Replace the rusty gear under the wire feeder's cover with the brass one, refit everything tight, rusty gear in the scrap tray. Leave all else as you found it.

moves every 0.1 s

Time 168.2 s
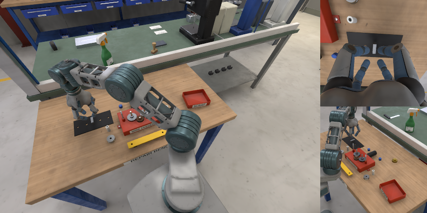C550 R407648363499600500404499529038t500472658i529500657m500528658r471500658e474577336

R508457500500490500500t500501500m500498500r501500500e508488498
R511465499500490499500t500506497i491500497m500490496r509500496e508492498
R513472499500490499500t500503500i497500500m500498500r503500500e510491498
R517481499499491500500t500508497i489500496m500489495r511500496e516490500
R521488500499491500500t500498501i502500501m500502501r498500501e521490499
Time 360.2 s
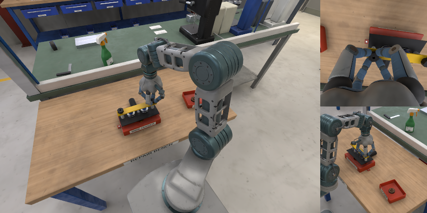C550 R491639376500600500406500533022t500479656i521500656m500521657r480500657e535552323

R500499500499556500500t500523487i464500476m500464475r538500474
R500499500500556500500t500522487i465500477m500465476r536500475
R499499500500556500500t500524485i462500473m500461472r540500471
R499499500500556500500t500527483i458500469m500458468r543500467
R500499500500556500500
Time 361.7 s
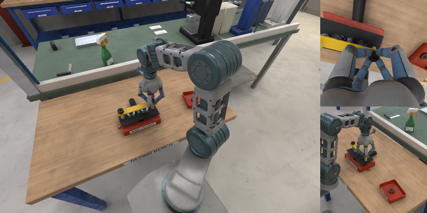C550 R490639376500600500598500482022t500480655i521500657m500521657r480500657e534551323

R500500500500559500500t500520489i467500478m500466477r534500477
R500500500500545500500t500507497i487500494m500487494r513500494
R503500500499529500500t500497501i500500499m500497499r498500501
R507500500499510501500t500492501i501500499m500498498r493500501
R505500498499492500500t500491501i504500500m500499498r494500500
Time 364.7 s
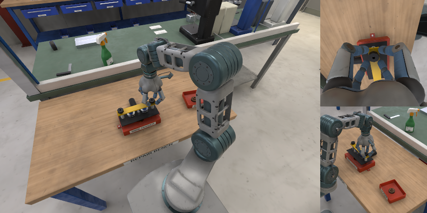C550 R491639376500600500462500408040t500471657i530500657m500529657r470500657e535552324

R500500500501448500500t500505500i496500500r504500500
R500500500500463500500t500505500i496500500m500496500r504500500
R500500500500481500500t500505500i496500500m500496500r504500500
R500500500500493500500t500505500i496500500r504500500
Rt500505500i496500500m500496500r504500500
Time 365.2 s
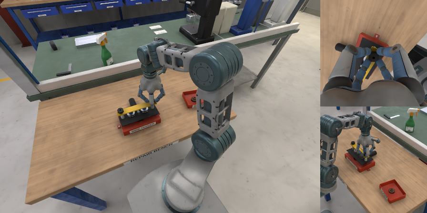C550 R491639376500600500507500400028t500477658i524500657m500524657r476500657e535552324

Rt500499500i496500500m500496500r504500500
Ri496500500m500499500r504500500
R500500499500501500500t500508497i491500496m500491496r509500496
R500500500500508500500t500521490i474500485m500474485r526500485
R500500500500517500500t500530482i460500471m500460472r540500471
R500500500500533500500t500531480i457500467m500457468r542500467
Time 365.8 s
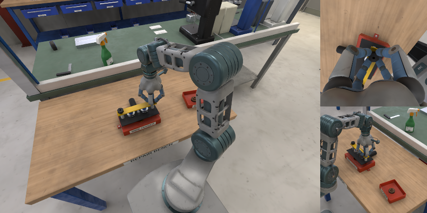C550 R491639376500600500495500400023t500480657i521500657m500521656r479500656e535552324

R500499500500548500500i458500468m500458468r541500468
R500499500500556500500t500530481
R500500499500561500500e502502500
R499500497500562500500t500528482m500455466r540500470
R500499498500562500500i457500467
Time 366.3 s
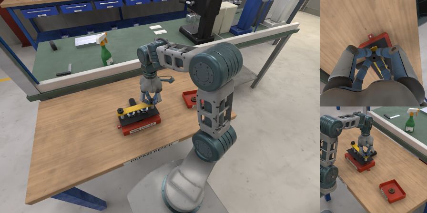C550 R490639377500600500420500440022t500480656i522500657m500521657r480500656e535553324

R500499499500563500500i458501468m500458468
R500500498500566500500
R496499495500565500500
R494499497501565500500
R496500498500565500500t500526483i458500469m500456468r539500469
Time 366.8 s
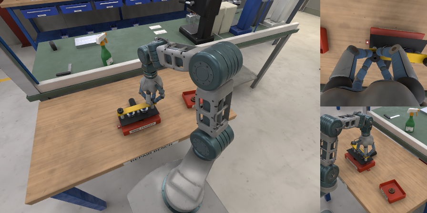C550 R492639376501600499406501535023t500484654i523500657m500526658r482500655e535552323

R494500499501565500500i456500467m500453465r538500470
R490499499501564500500r534500473
R489499503502565500500t500519486m500448464
R491499509502565500500t500516489i463500470e498502503
R493499513501566500500
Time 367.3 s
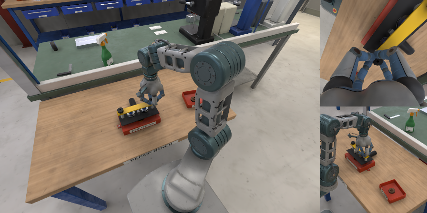C550 R491639374500600500480500598024t500495649i512500654m500538660r485500654e535551323

R498499515500566500500t500512492i469500473m500440462
R501499516500565500500m500441462
R505498516500566500500i474500476r535500472
R511499513499567500500i475500477r539500470
R516500507498567499500i476500478r545500467
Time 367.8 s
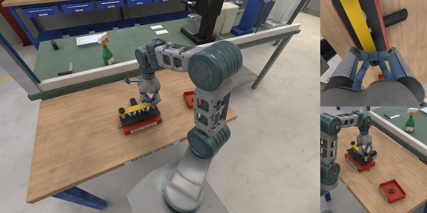C550 R488639376498600502574500568018t500493650i507500651m500530660r473500658e535551323

R515501502497565499500
R515502498497564498500t500514490m500449463r549500465
R512503495498563498500
R509504490497563498500t500516490i477500481m500455465r553500463e502500499
R502503487497559498500t500514492i485500489m500470477r546500475e500501500
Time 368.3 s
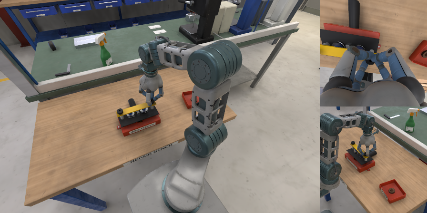C550 R490639379498600502598503481007t500489651i503500646m500516657r464500660e534551322

R497503485498543497500t500506497i496500497m500493495r520500494
R493501484499523497500t500500499i504500502m500509502r504500499
R491500484500503498500t500498500i506500503m500512503r502500500
R491500483500488498500t500497500i508500503m500514502r501500499
R491500482499472497500t500490503i519500508m500523502r502500498
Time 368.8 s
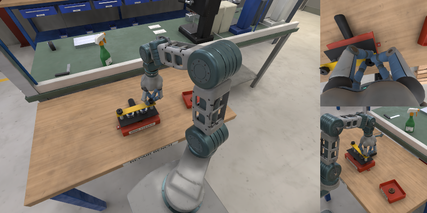C551 R491639379498600501583503445009t500485652i503500645m500513655r459500660e533551322

R493500481499460497500t500487504i523500510m500525502r504500497
R496500481499455498500t500488504i520500509m500527502r505500497
R501499482499455498500t500492503i513500506m500525503r505500498
R505499485498455498500i508500503m500523503r504500498
R503498495500455500500t500497501m500511502r503500500
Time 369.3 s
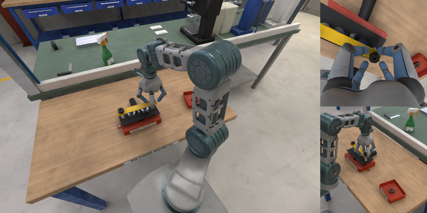C550 R490639377500600500598500521051t500471657i528500657m500541657r465500656e534551324

R501501502500455500500i503500501m500494501r504500501
R501500502500457500500m500488500r503500501
R501499500500470500500
R500500500500484499500
R499501500500493499500
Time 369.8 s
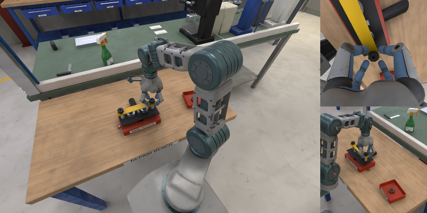C550 R491639376500600500568500573045t500469657i531500657m500533657r469500657e534551323

hold
R499500499m500499500
Rt500505500i495500500m500495500r504500500
hold
Rt500505500i495500500m500495500r504500500
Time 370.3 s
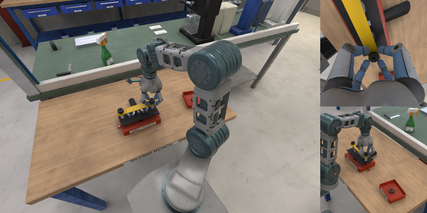C550 R491639376500600500565500576037t500472657i528500658m500529657r471500657e534551323

Rt500505500i495500500m500495500r504500500
Rt500505500i495500500m500495500r504500500
Rt500505500i495500500m500495500r504500500
Rt500505500i495500500m500495500r504500500
Rt500499500i500500499m500500499r504500501
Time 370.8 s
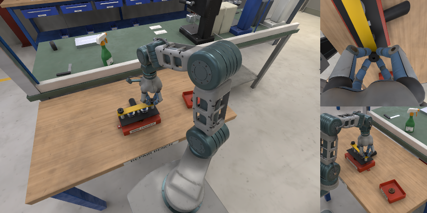C550 R490639376500600500566500575027t500478658i523500658m500524658r477500658e534551323

Ri500500499m500500499r502500500
Rt500513494i481500491m500481491r517500492
Rt500524487i465500479m500466480r532500480
Rt500524487i465500478m500466479r532500479
Rt500524486i464500477m500465478r533500478
Rt500526484i461500473m500462474r537500474
R500499500500502500500t500529482i457500469m500458470r540500470
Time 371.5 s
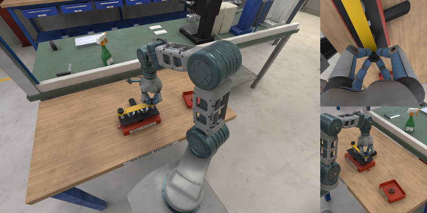C550 R491639376500600500566500575023t500480657i521500657m500521657r479500657e534551323

R500499500500515500500t500530481i456500466m500457467r541500468
R500499500500529500500
R500499500500537500500t500527484i460500471m500460472r538500473
R500499500500538500500t500530481i456500466m500457467r541500468e502501501
R500499500500530500500
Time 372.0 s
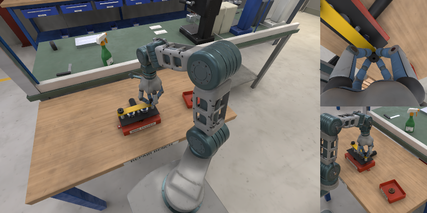C550 R490639376500600500592500538024t500481656i521500657m500524658r478500657e534551323

R501499500500521500500m500455466r543500467
Rt500528482m500453465
R504499499t500526483i460500468r545500465
R505499499500509501500
Ri460501469m499452465r546501465
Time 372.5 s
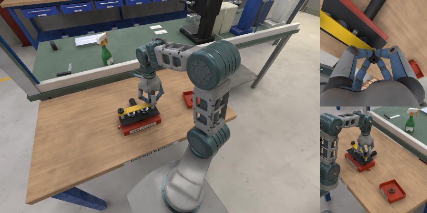C550 R490639376500600500595500531023t500483656i518500656m500525658r477500657e534551324

Ri460501469m499452464r546501464
Rt500520489i468501479m499461476r537501476
Rt500507497i488500494m500486494r514500494
Rt500499500i501500500m500501500r499500500
R504500498t500497500i503500500m500503500r497500500
Rt500495500i505500500m500505500r496500500
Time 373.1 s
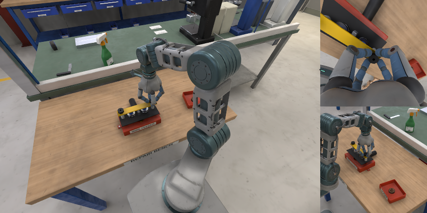C550 R490639377500600501596500528027t500481656i519500657m500527658r473500658e534551324

Rt500488500i512500499m500508499r492500499
Rt500487501i513500500r495500500
Rm500501500
Rt500497501i504500501
Rt500501501i499500500r501500500
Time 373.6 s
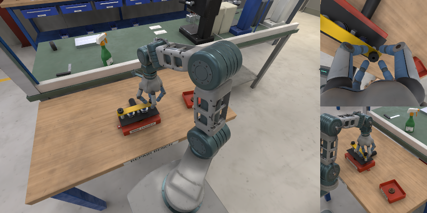C550 R491639376500600500597500524045t500468657i533500657m500532658r468500658e534551323

Ri498500500
Rt500501500
hold
R500498500
R500488500
R500478500
R501471499
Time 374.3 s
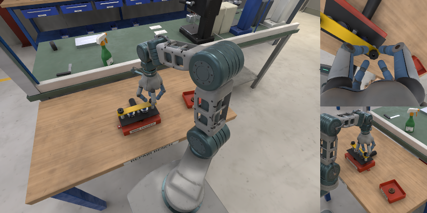C550 R491635376500600500597500524044t500469657i532500657m500532658r469500658e535551322

R503468499
R509470498
R514475497
R519481496
R524486494
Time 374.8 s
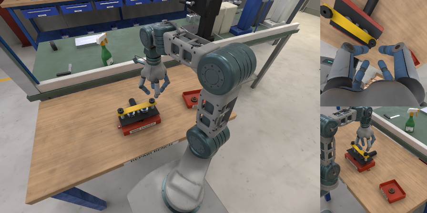C550 R496620375500600500597500524044t500469657i532500657m500532658r469500658e540550317

R531491492
R537494490
R534496491
R527497493
R515498496
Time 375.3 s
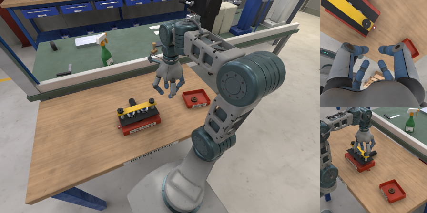C550 R513617371499600500597500524044t500469657i532500657m500532658r469500658e549549308

hold
hold
hold
hold
hold
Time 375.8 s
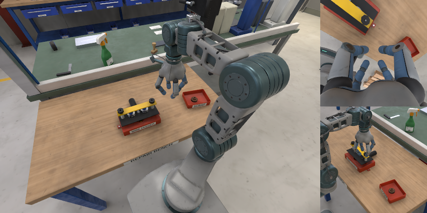C550 R514617370500600500597500524044t500469657i532500657m500532658r469500658e549549307

hold
hold
hold
hold
hold
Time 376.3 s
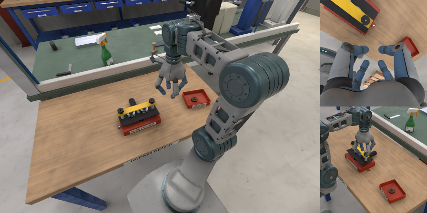C550 R514617370500600500597500524044t500469657i532500657m500532658r469500658e549549307

done
